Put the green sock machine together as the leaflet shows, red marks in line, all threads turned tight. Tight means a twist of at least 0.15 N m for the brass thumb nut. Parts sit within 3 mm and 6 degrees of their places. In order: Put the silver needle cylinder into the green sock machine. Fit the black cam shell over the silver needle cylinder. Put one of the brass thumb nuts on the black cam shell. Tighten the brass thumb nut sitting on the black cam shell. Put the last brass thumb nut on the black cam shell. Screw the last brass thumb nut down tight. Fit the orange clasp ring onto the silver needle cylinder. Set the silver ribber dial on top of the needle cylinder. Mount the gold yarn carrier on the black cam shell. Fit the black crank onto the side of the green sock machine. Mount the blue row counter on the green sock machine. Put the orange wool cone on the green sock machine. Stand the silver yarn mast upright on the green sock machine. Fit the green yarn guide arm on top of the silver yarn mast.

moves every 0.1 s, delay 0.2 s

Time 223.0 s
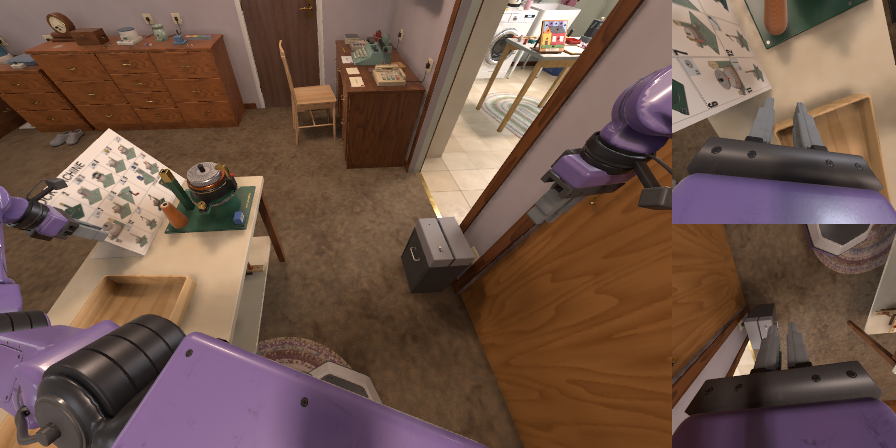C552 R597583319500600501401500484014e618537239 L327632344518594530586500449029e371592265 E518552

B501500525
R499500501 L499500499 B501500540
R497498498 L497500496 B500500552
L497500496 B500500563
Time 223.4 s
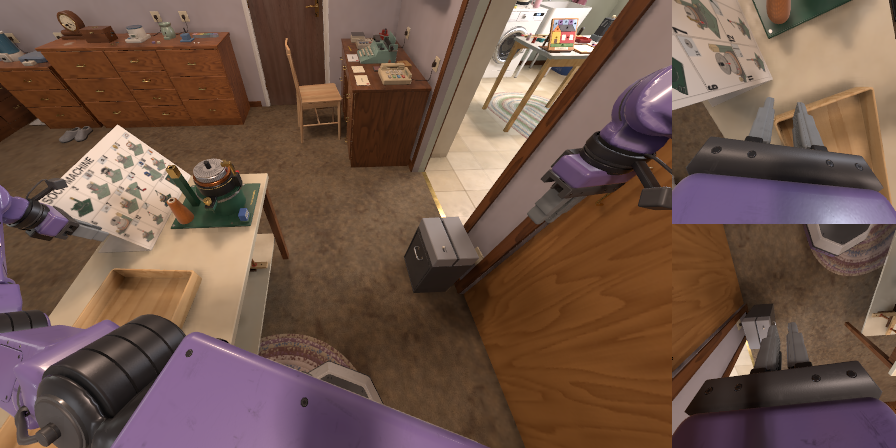C552 R596584319499600500401499484014e617536237 L326632343517594529586500449029e370591263 E518552

B500500571
R500501502 L500500500 B500500577
R500500501 L500500500500499500500 B500500580
B500500581
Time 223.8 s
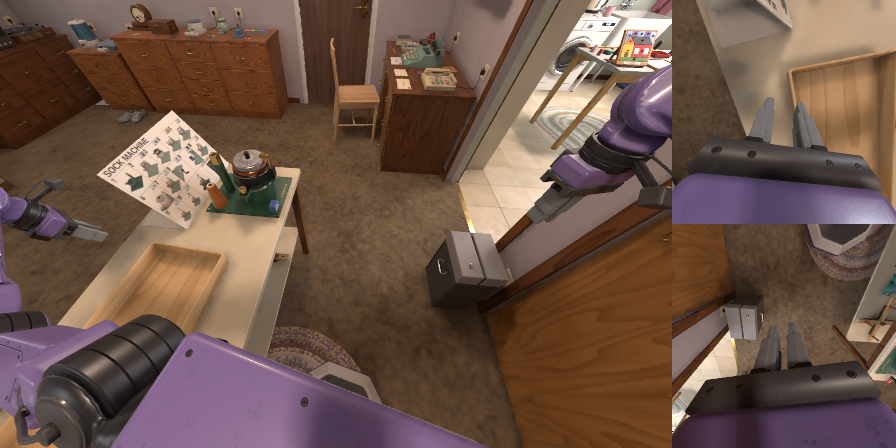C552 R596583319500600500401500484014e617536238 L326632343518594529586500449029e371591264 E518552

L499500498 B500500579
B500500575
B500500569
B500500560
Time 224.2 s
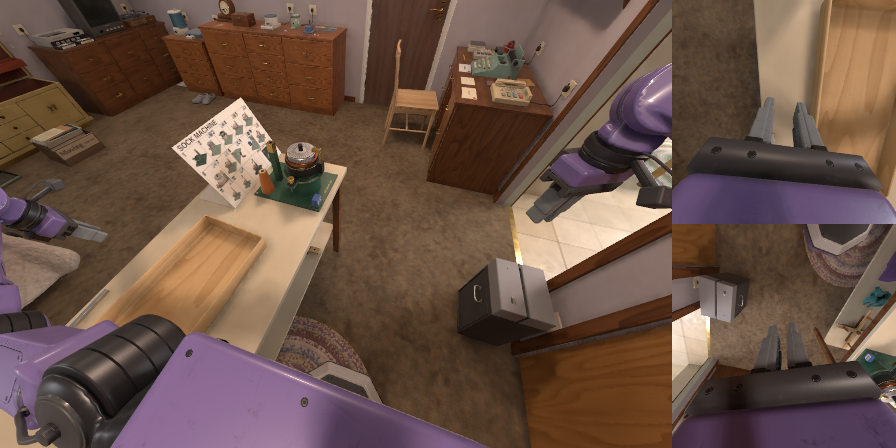C552 R596583319500600500401500484014e617536238 L326632342518594529586500449029e371591264 E518552

L501499501 B500500549
R501500499 L501499501 B500500536
L502499502 B500500523
R502501499
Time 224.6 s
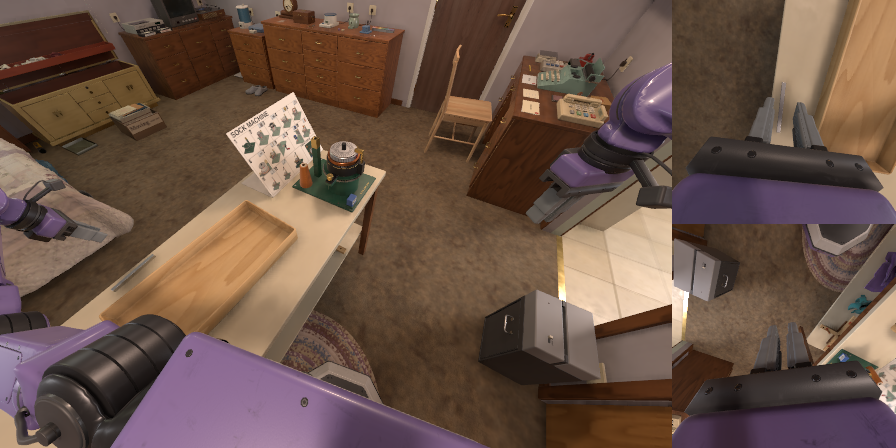C552 R596583319500600500401500484014e617536238 L326632342518594529586500449029e371592263 E518552

R502501499 L502499502500501500500
R502500499
hold
hold
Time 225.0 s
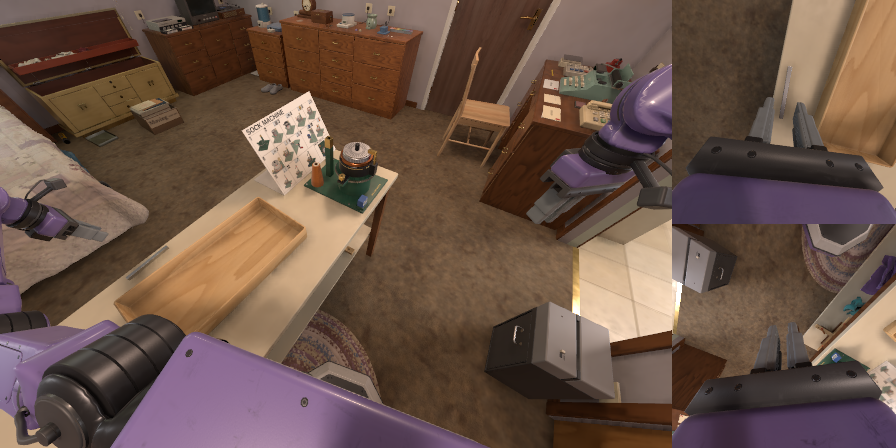C552 R596583319500600500401500484014e617536238 L326632343518594529586500449029e371591264 E518552

hold
hold
hold
L501510500
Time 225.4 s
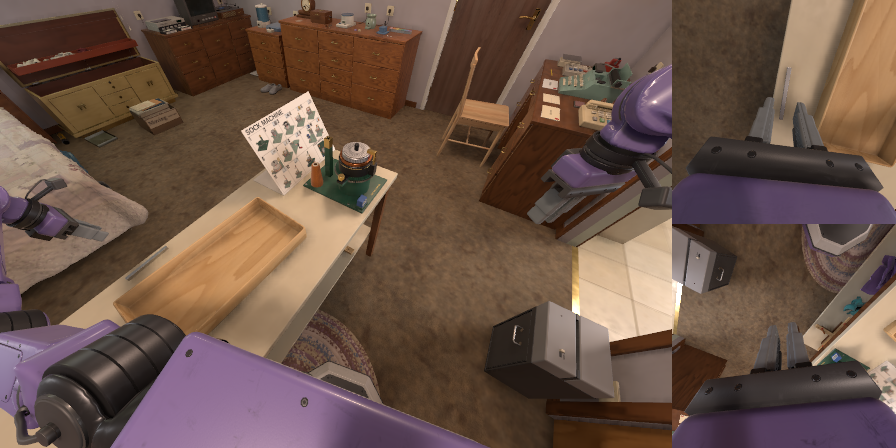C552 R597583319500600500401500484014e617536238 L326632343518594529586500449029e371591264 E518552

L501524500
L500545500
L500561500e506517501
L501566500e507519504
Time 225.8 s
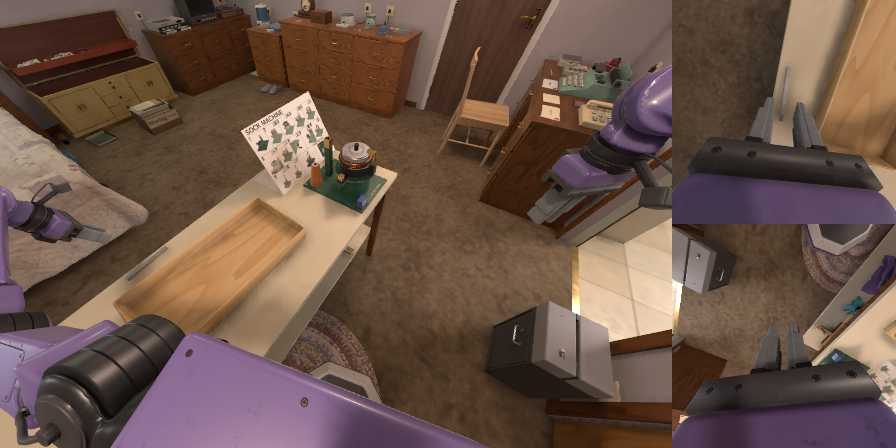C552 R596583319500600500401500484014e617536238 L326638343518594529586500449029e371592264 E518552

L501562500e508518507
L501546501e506509506
L501531500e502502505
L501516500
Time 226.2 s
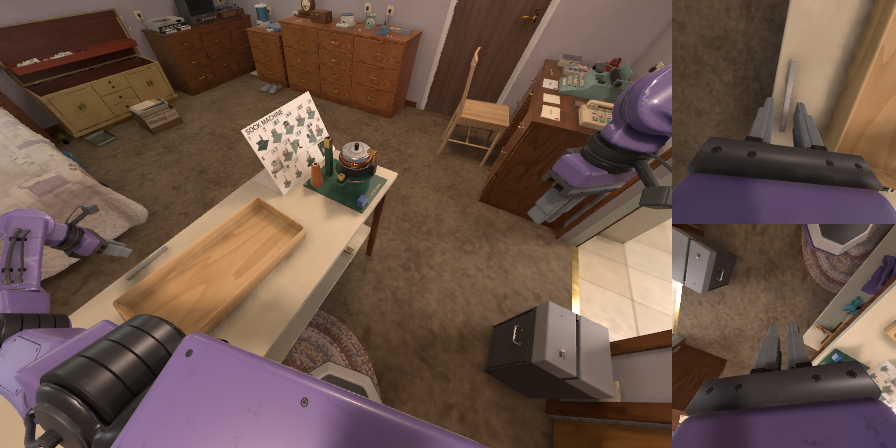C552 R596583319500600500401500484014e617536237 L327657343518594529586499449029e373597265 E518552

hold
hold
hold
hold
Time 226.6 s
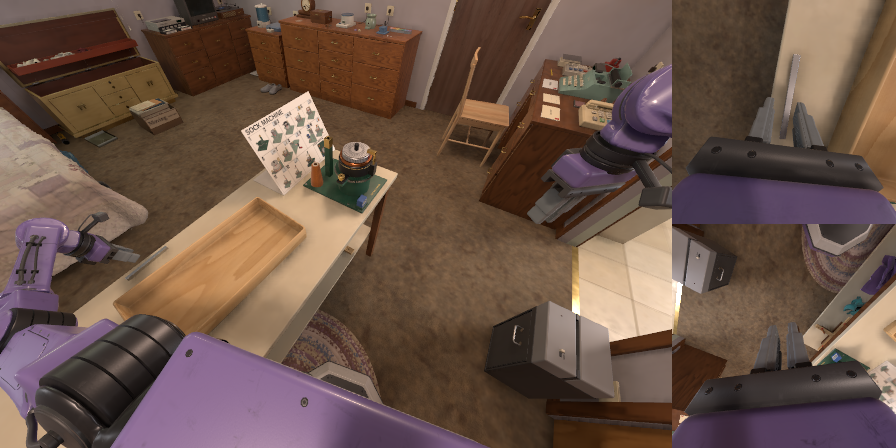C552 R596583319500600500401500484014e617536238 L327664343518594529586500449029e373598267 E518552

L500500500
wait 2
L502503499
L504507498500499500500
L507515497
L508522498500499501500
L507527500
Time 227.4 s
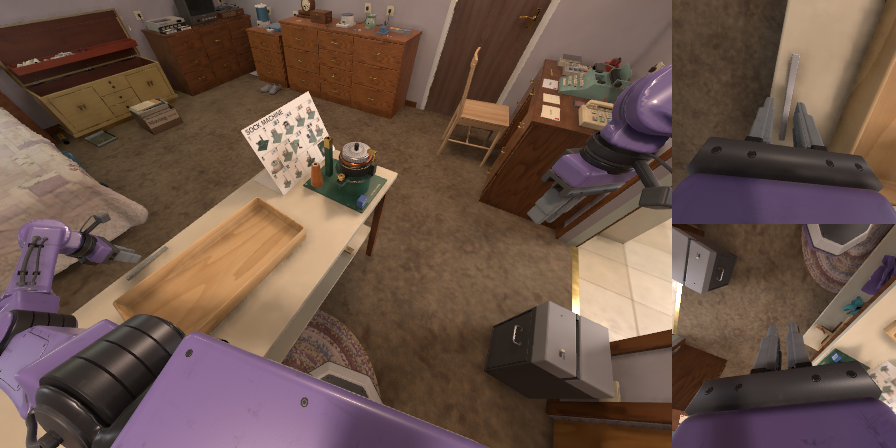C552 R596583319500600500401500484014e617536238 L328665343518594529586500449029e374598266 E518552

L505526502
L503520503
L501513502e502500506
L500506501e500498503
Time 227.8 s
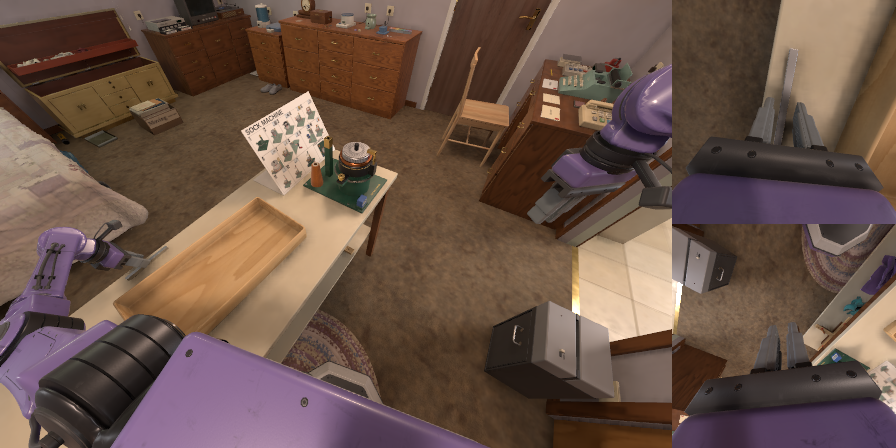C552 R596583319500600500401500484014e617536238 L330674343517594529586500449029e375601266 E518552

L500502500e499497501
hold
hold
L500500500
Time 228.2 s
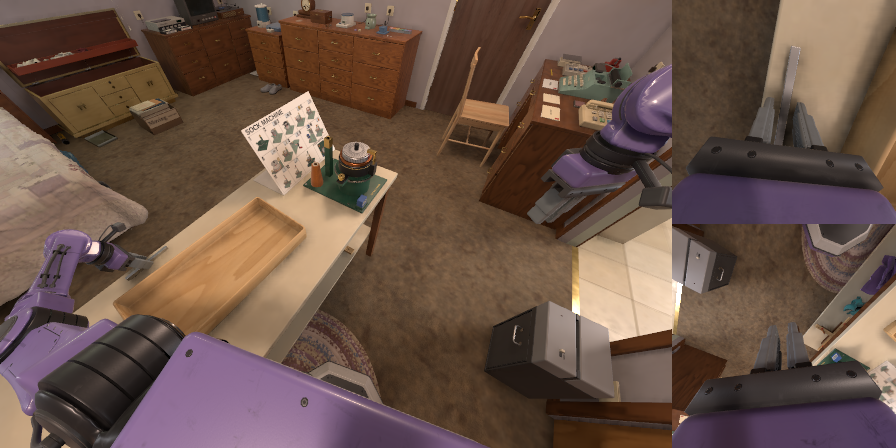C552 R596583319500600500401500484014e617536238 L330676343517594529586500449029e375601268 E518552

L500500500500500500471
hold
hold
hold
hold
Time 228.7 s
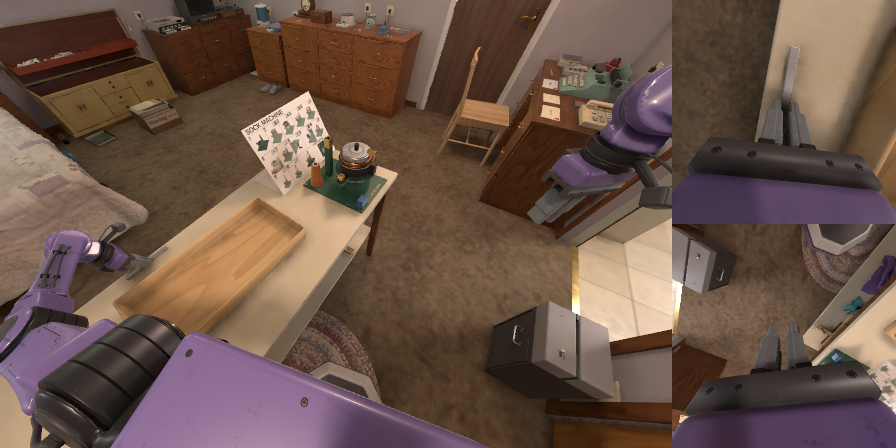C552 R596583319500600500401500484014e617536238 L330676343517594529586500449011e375601267 E518552

hold
L501493500
L504485501501502500500
L515472507503508502500
L530464513506516504500e495495475
L546459520508524506500e498500473
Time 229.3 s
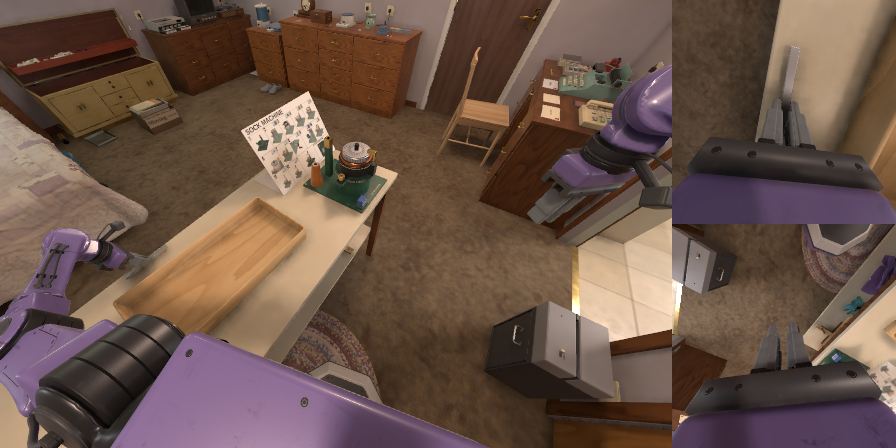C552 R596583319500600500401500484014e617536237 L331673344517594530586501449011e374600266 E518552

L558459524510529507500
L565461526512532508500
L569464527513534508500e501504489
L571467526513534508500e502505495
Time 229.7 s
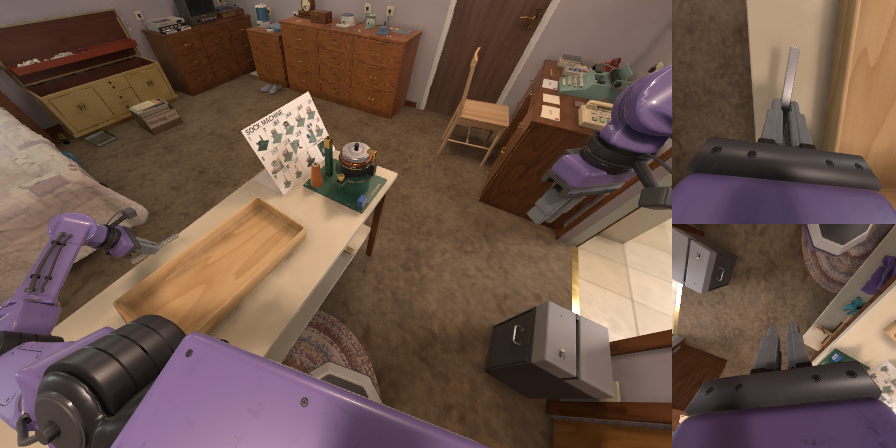C552 R596583319500600500401500484014e617536238 L346660351518592534568513428011e373599258 E518552

L573471526513534508500e502505501
L575474525514534508500e502504505
L577477524514534508500e502503509
L578478523515534508500e501500513
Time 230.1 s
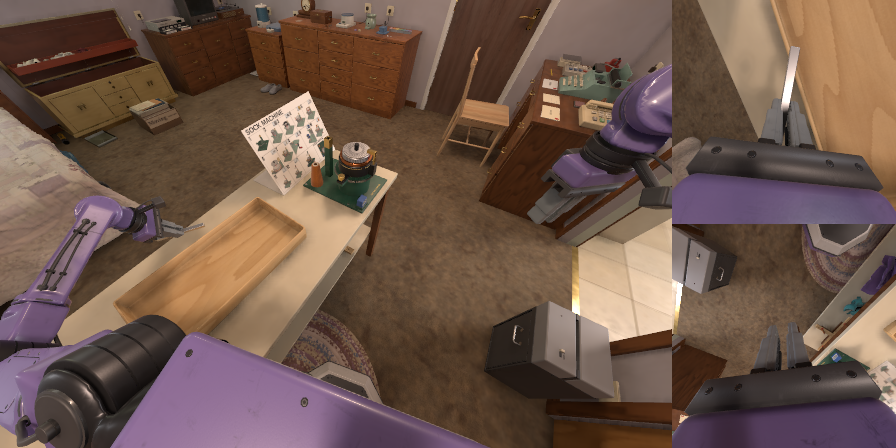C552 R596583319500600500401500484014e617536238 L370649360523589539533531411011e373600255 E518552

L578479521515533508500e501499517
L579479520515533507500e500496520
L579479518515532507500e500494524
L580479517516531506500e500489527
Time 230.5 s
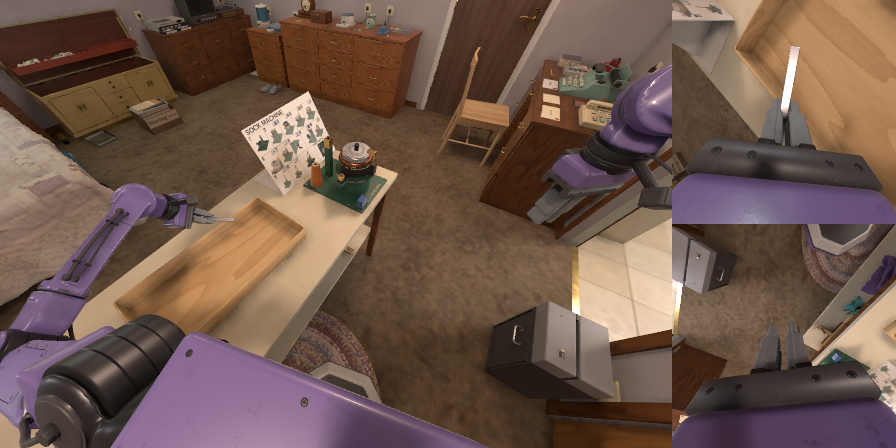C552 R596583319500600500401500484014e617536238 L396642367531585543494547412011e373600259 E518552

L580479515516531506500e497474531
L580479514517531506500e496459536
L580479512517531506500e497441542
L580479510517530505500
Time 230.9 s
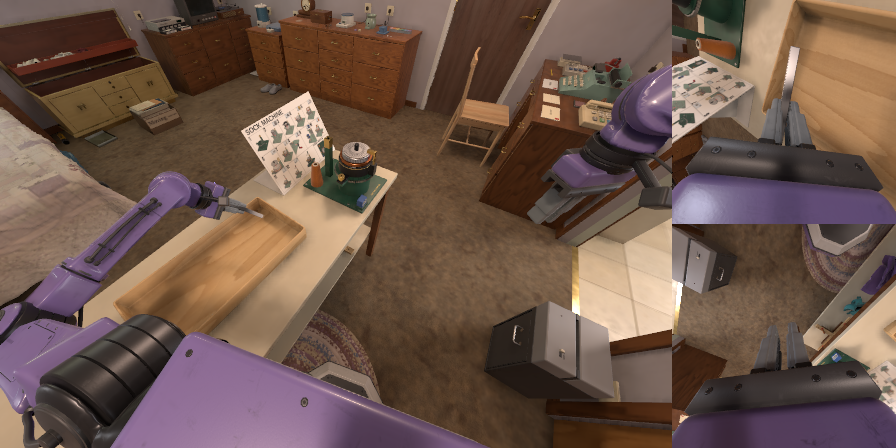C552 R596583319500600500401500484014e617536238 L424635373541580545460560430011e373596268 E518552

L579479508517529505500e515412551
L578479507518528505500
L579480505518528505500
L581479504519528504500
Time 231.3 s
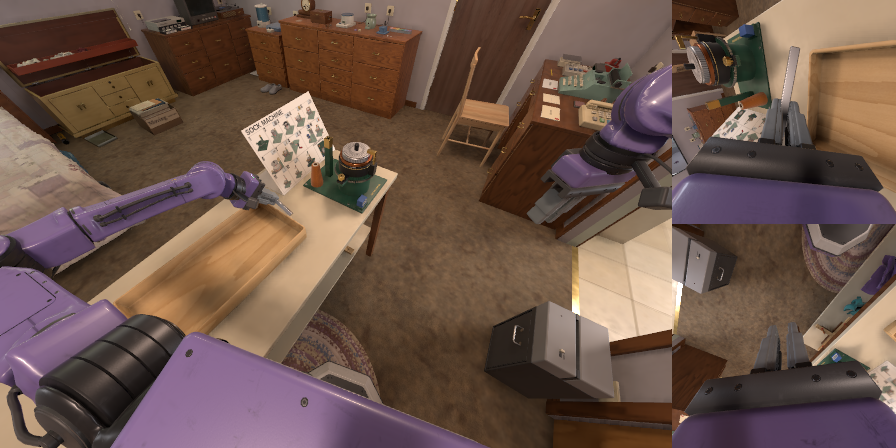C552 R596583319500600500401500484014e617536237 L451628376551574544436567462011e374572283 E518552

L582479502519528503500
L581479500519528502500
L581478499520527502500
L580478497520527501500e538499532
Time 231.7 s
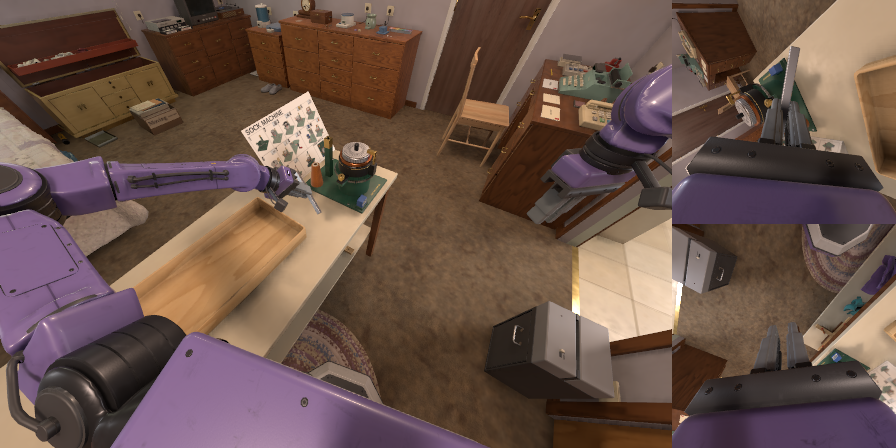C552 R596583319500600500401500484014e617536238 L482621377563567539426567504011e390552303 E518552

L581477496521526501500e538504530
L580477494521526500500
L580477492521526500500
L580477490521526499500
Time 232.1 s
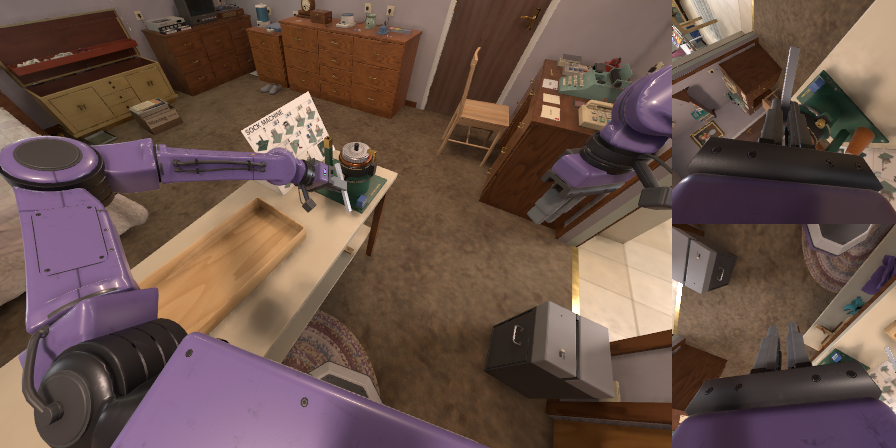C552 R596583319500600500401500484014e617536238 L506615375572561533431562537011e400551311 E518552

L580477489522525498500
L579477487522525497500
L578477485523524496500e549528519
L578477483523524496500
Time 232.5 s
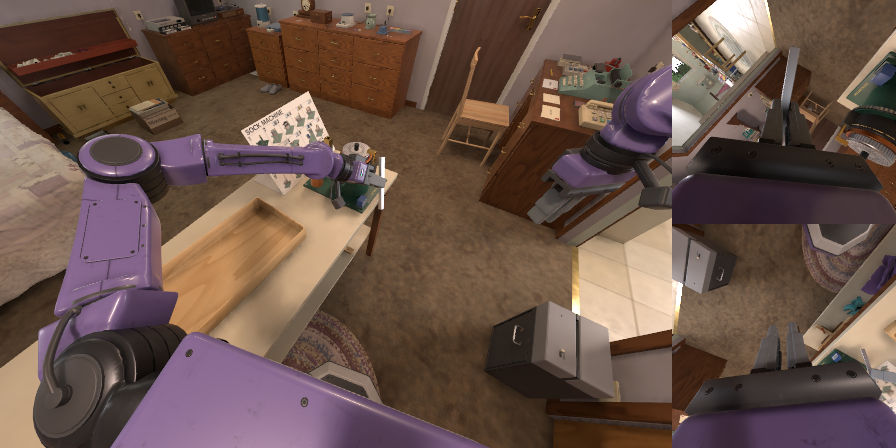C552 R596583319500600500401500484014e617536238 L534607371581553524448549570011e415556320 E518552

L578476482523524495500
L577476480523524494500
L575476478523524493500
L569478478522522492500
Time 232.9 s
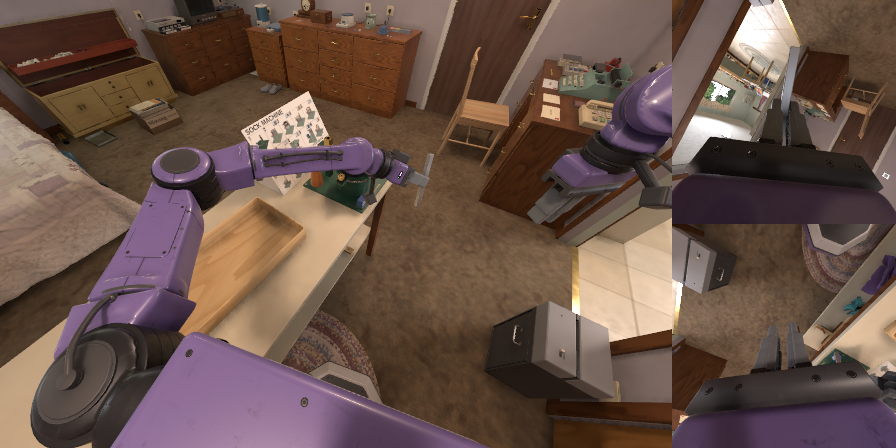C552 R596583319500600500401500484014e617536238 L560600365589545511473529592011e432565326 E518552

L561480480519519493500e560525491
L545485485514513494500
L530490490510509496500
L515494496
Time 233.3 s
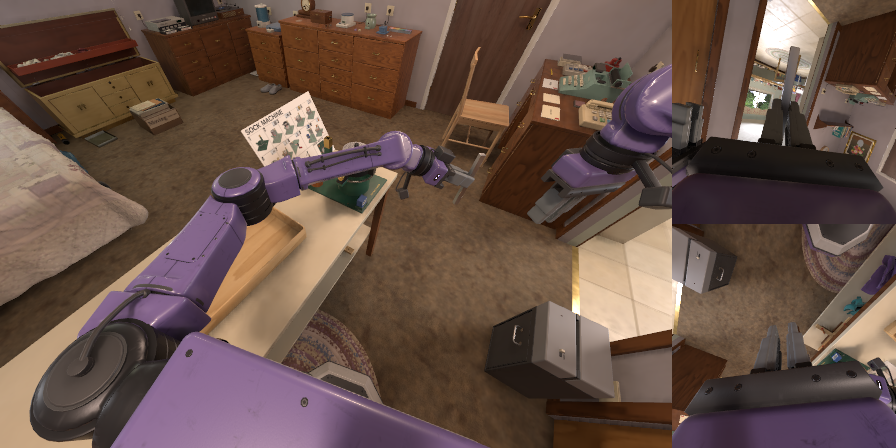C552 R596583319500600500401500484014e617536238 L583593357593537497500507600011e453575325 E518552

L506497499
hold
hold
hold
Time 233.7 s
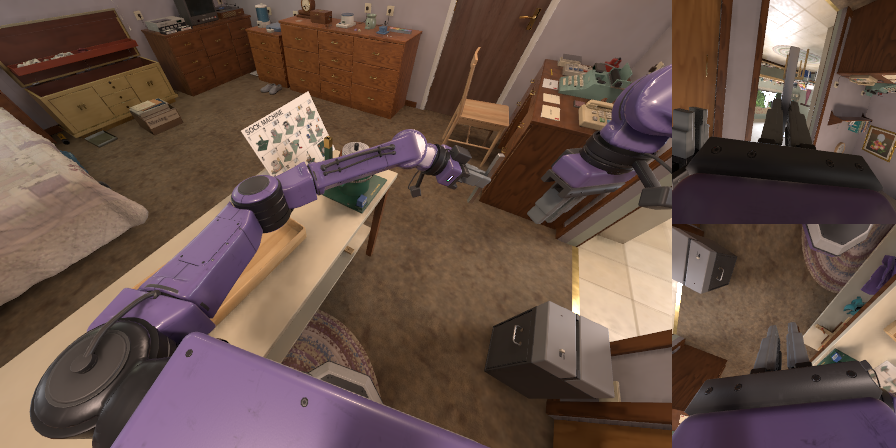C552 R596583319500600500401500484014e617536238 L589591356594534494506501600011e462578323 E518552

B500500499
B500500490
B500500474
R501500499 L501500499 B500500455
L503500497 B500500441
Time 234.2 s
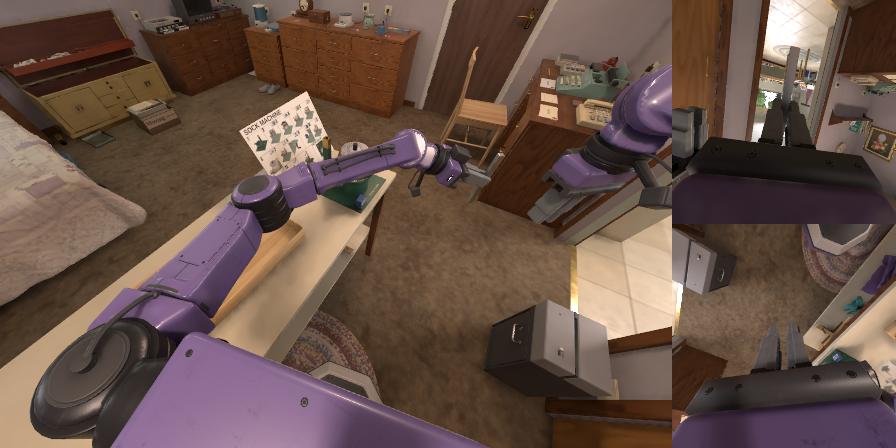C552 R597583319500600500401500484014e617536238 L589591356594534494506501600011e461578322 E518552

R503500497 L504500497 B500500433
B500500431
B500500436
B500500446
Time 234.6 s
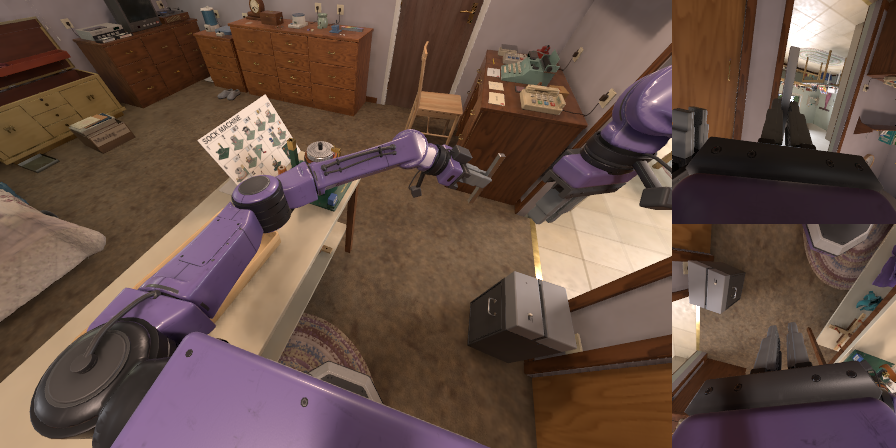C552 R597583319499600500401500484014e616536241 L589591355594535494506501600011e459578322 E518552

B500500461
B500500480
L498500501 B503500495
R497500502 L496499502 B510500501
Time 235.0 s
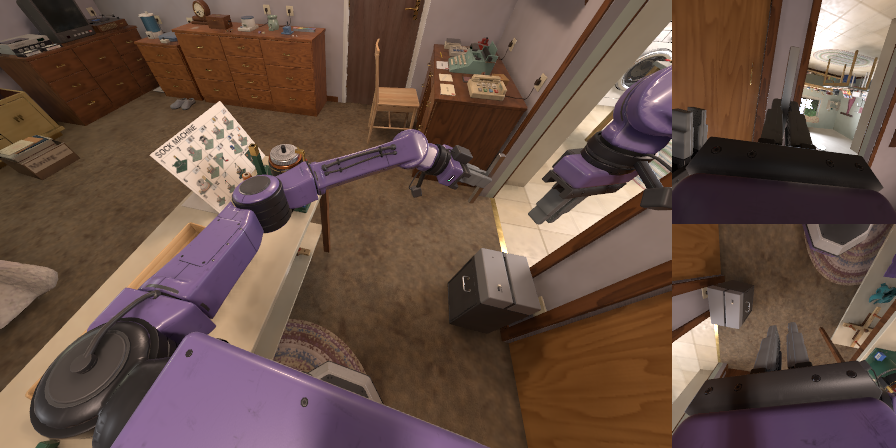C552 R597583319499600500401499484014e617536239 L589591356594535495506501600011e461578323 E518552

B520500501
R500501504 B530500500
B539500500
B548500500
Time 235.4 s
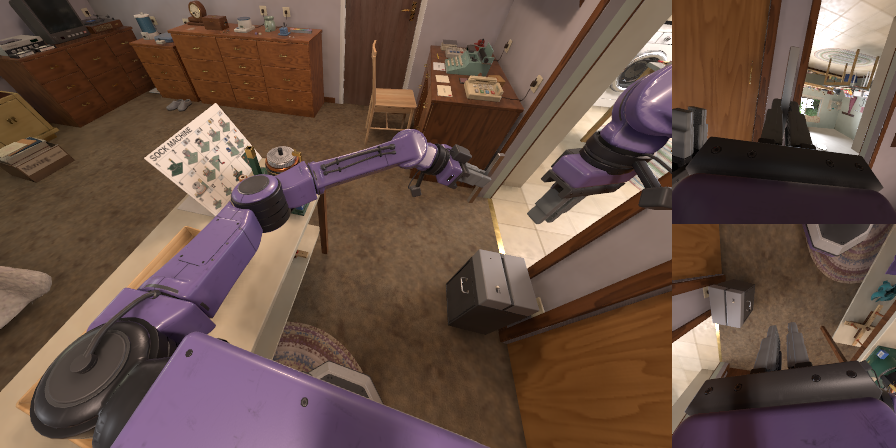C552 R597583319500600501401500484014e618536237 L589590356594534495505500600011e462578323 E518552

B555500500
B561500499
B566500499
B571500499
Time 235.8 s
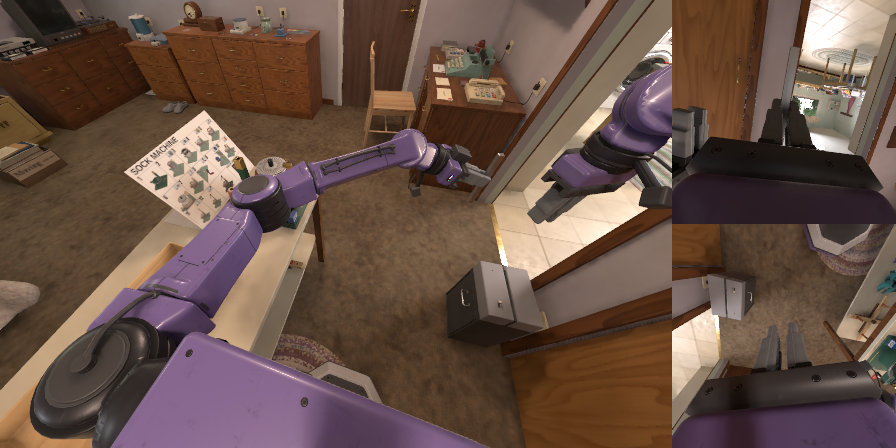C552 R596583319500600500401500484014e616536235 L589591356594535495506501600011e461578321 E518552

L501501501 B574500500
B575500499
B574500499
B573500499
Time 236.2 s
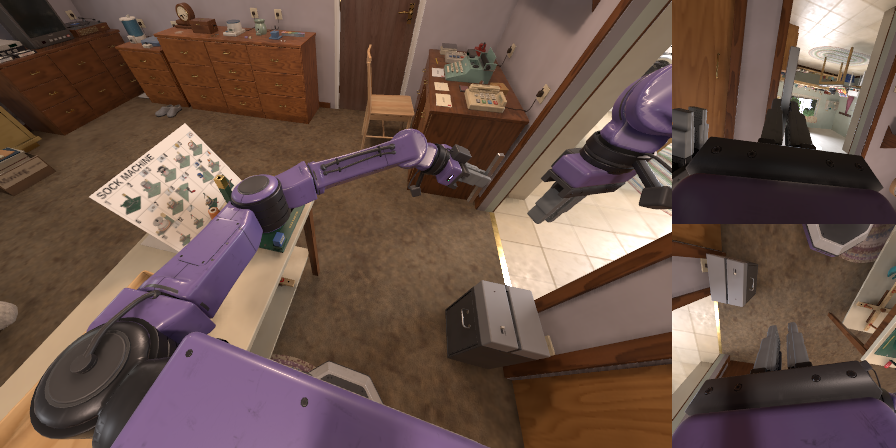C552 R596583319500600500401500484014e616536234 L589591356594535495506501600011e460578319 E518552

B570500500
B566500500
B561500500
B555500500
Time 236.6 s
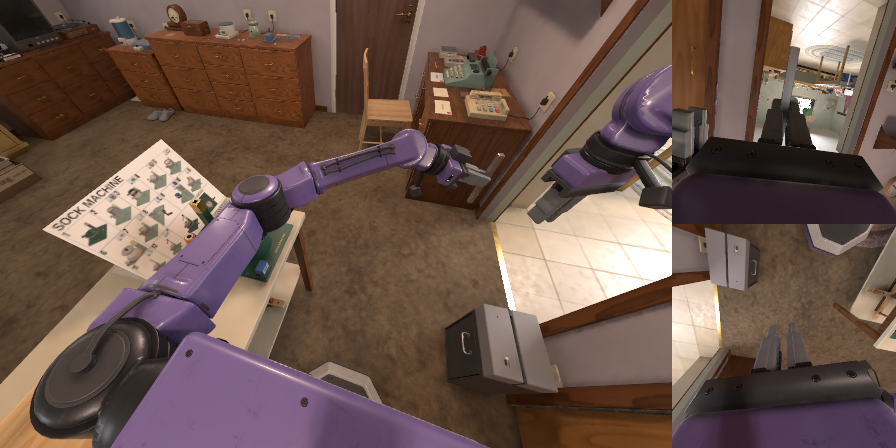C552 R596583319499600500401500484014e616536234 L589591356594535494506501600011e461578319 E518552

B547500500
B538500499
B529500499
B520500500
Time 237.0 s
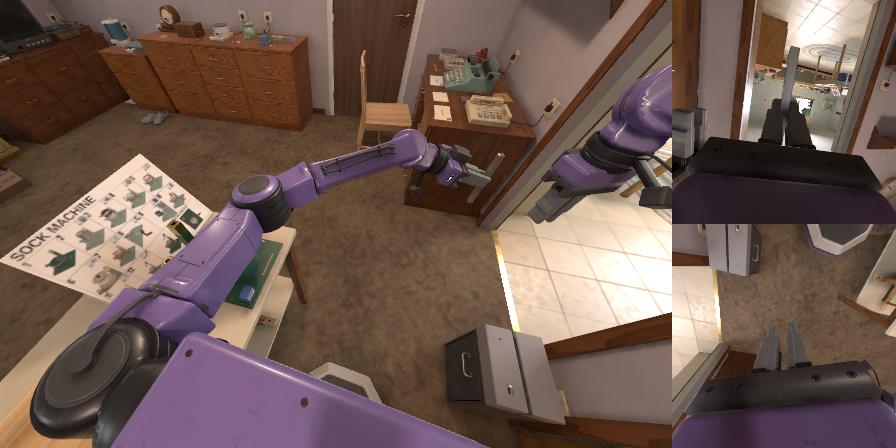C552 R596583319499600500401499484014e616536235 L589591355594535494506501600011e461578320 E518552

B510500500
B503500503
B500500508
B500500517
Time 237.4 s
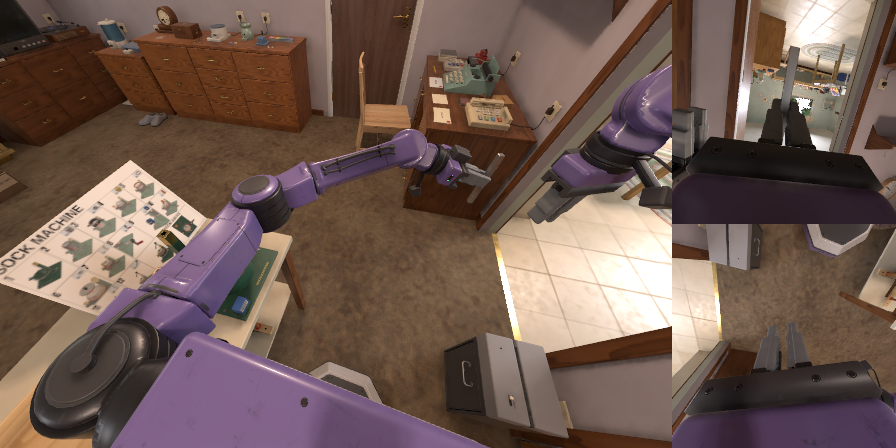C552 R596583319499600500401499484014e617536237 L589591355594535494506501600011e461578322 E518552

B500500526
B500500534
R498500502 L498500502 B500500541
B500500548
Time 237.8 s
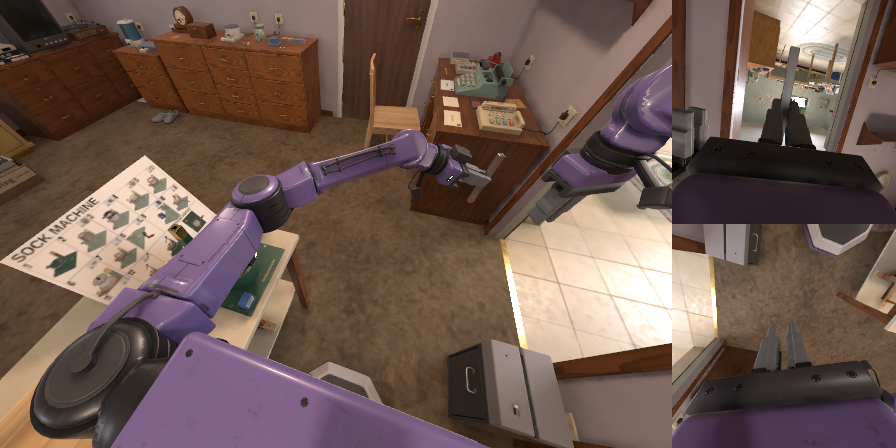C552 R596583319499600500401499484014e617536236 L589591356594535495506501600011e463578324 E518552

L498499500 B500500555
R499500500 B500500561
R499500501 B500500567
L499500501 B500500572
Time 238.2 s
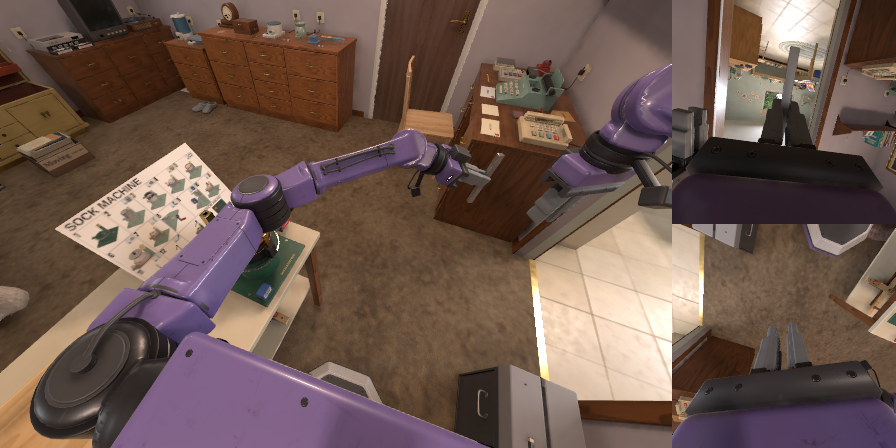C552 R596583319499600500401500484014e617536235 L589591356594535495506501600011e464578324 E518552

B500500577
L498499500 B500500581
B500500584
R499500500 B500500587
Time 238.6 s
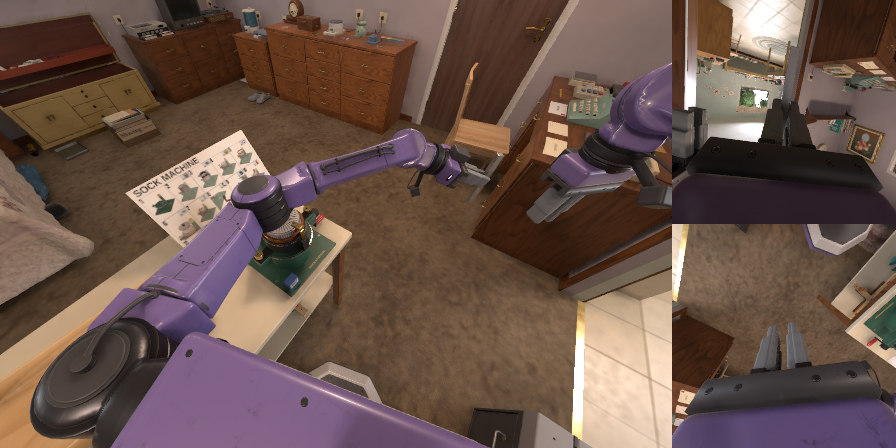C552 R596583319499600500401499484014e617536238 L589591356594535494506501600011e461578323 E518552

R499500500 B500500588
B500500590
B500500590
B500500590
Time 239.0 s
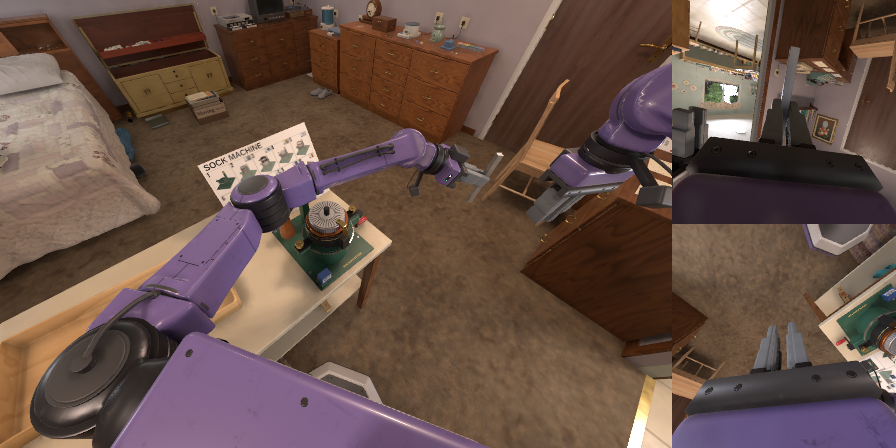C552 R596583319499600500401500484014e617536234 L588591356594535494506501600011e464578324 E518552

B500500588
B500500586
B500500583
B500500579
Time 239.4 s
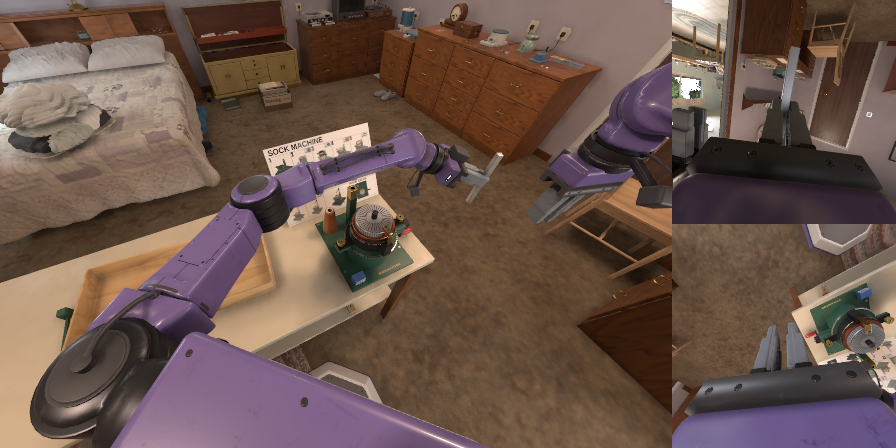C552 R596583319500600500401500484014e617536234 L588591356594534494506501600011e465578324 E518552

B500500575
B500500570
B500500564
B500500558
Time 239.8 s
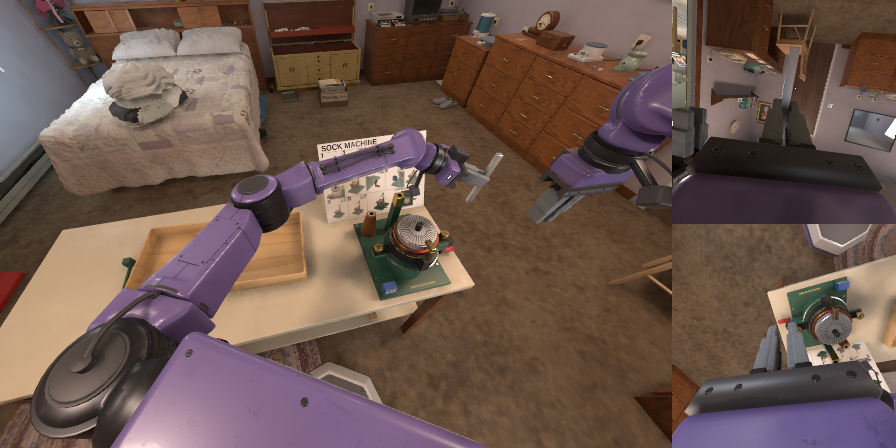C552 R596583319500600500401500484014e617536235 L588591356594534494506501600011e464578324 E518552

L501499499 B500500552
R501500499 B500500545
B500500537
L501500499 B500500529
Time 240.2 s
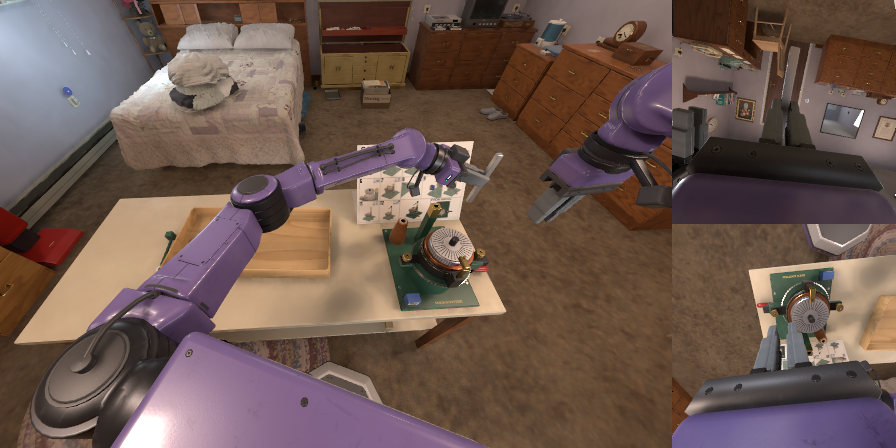C552 R596583319500600500401500484014e617536238 L589591356594534494506501600011e462578323 E518552

R501499498 B500500521
L501500498 B500500513
R501499498 L501500498
R501500499
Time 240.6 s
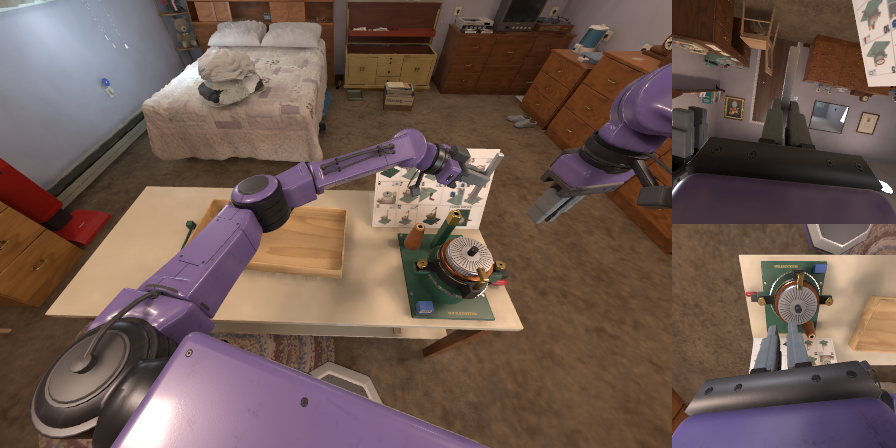C552 R596583319500600500401500484014e617536237 L589591356594534494506501600011e462578323 E518552

hold
hold
hold
L499501500
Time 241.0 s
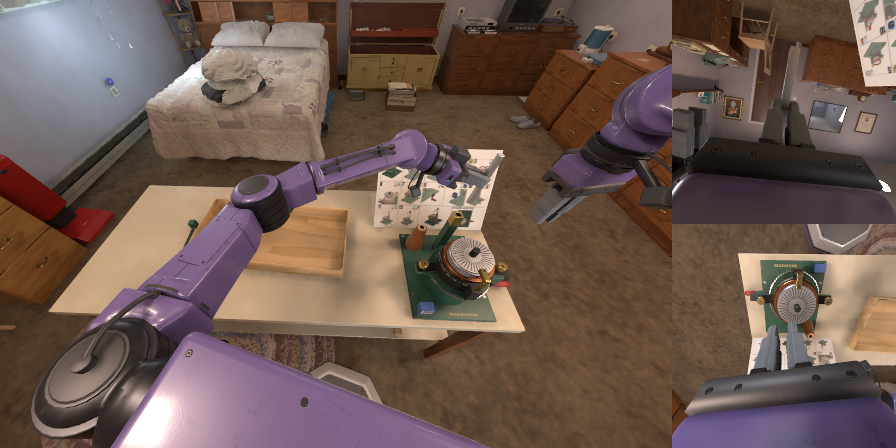C552 R596583319500600500401500484014e617536238 L589591356594535495506501600011e461578323 E518552

L499507501
L499514502
L499524504500499500500
L499530505501498500500
L499529505
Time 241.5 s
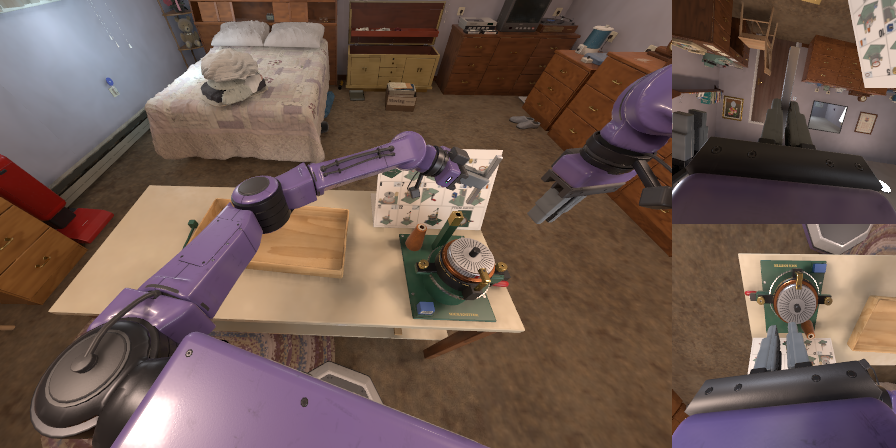C552 R596583319500600500401500484014e617536238 L589593356594535495506501600011e462579323 E518552

L499521504
L499511502
hold
L500501500
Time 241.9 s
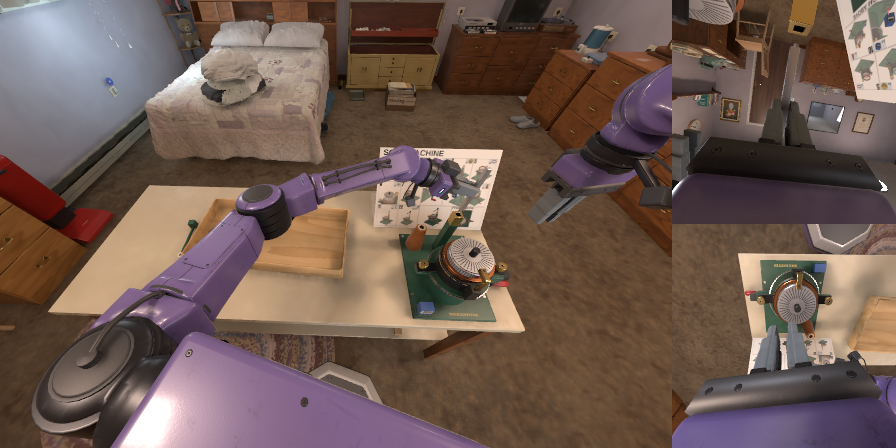C552 R596583319500600500401500484014e617536237 L589602358594534496504500600011e462583322 E518552

hold
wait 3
L500503499500500499500
L500507499
L499511500
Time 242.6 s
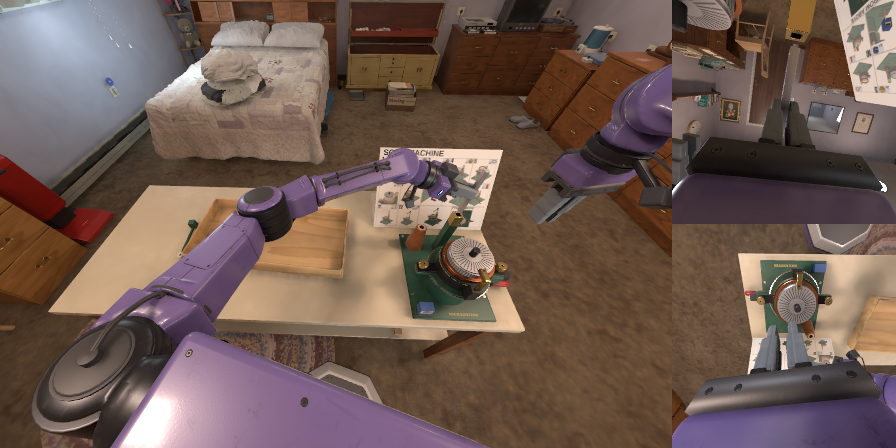C552 R596583319500600500401500484014e617536238 L589604358594535496504500600011e462584322 E518552

L499512501
L500511500
L500508500
L500505499
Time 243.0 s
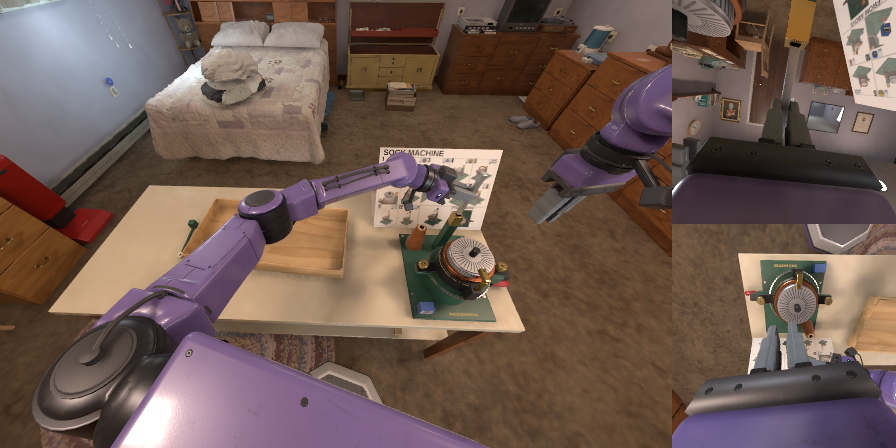C552 R596583319500600500401500484014e617536238 L588607358594534496504500600011e462586322 E518552

L499502500
hold
hold
L499505500
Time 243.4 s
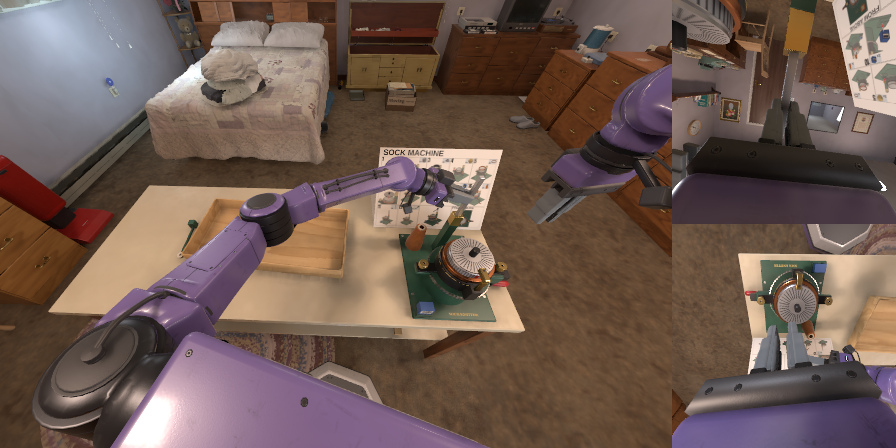C552 R596583319499600500401500484014e617536238 L589609358594534496504500600011e462587321 E518552

L499510500
L499518500
L499522500
L499520500
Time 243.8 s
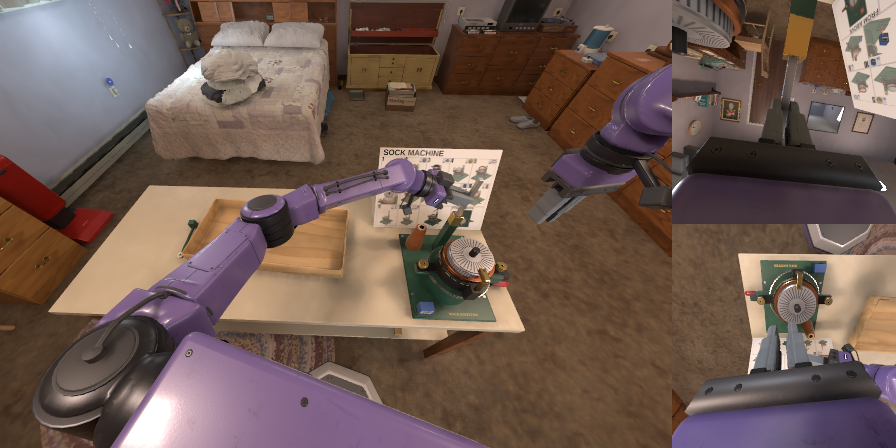C552 R596583319500600500401500484014e617536238 L589611358594533496504500600011e462588321 E518552

L499515500
hold
L499503500
hold
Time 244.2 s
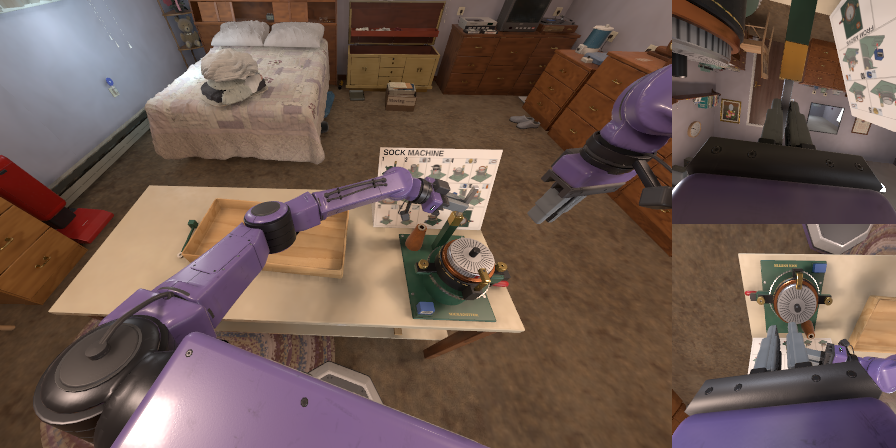C552 R596583319500600500401500484014e617536238 L589617358594533496504500600011e463592320 E518552

hold
L499501500499500501517
hold
hold
L500499500500500500500
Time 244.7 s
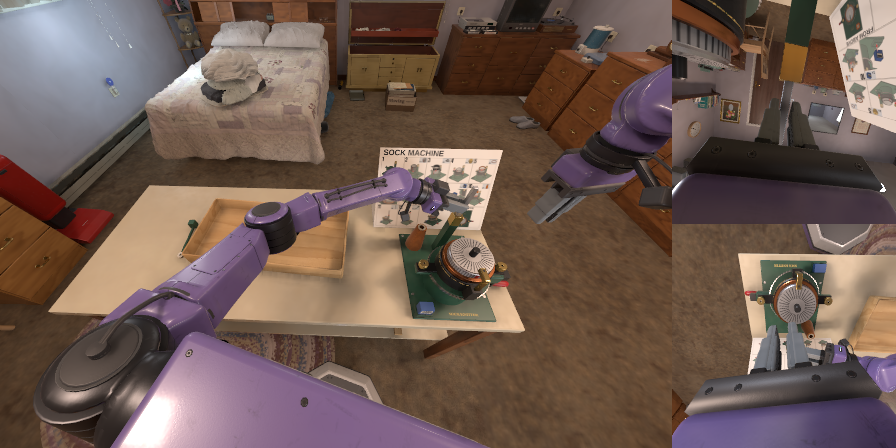C552 R596583319500600500401500484014e617536238 L589617358594534496504500600028e463592320 E518552

hold
hold
hold
hold
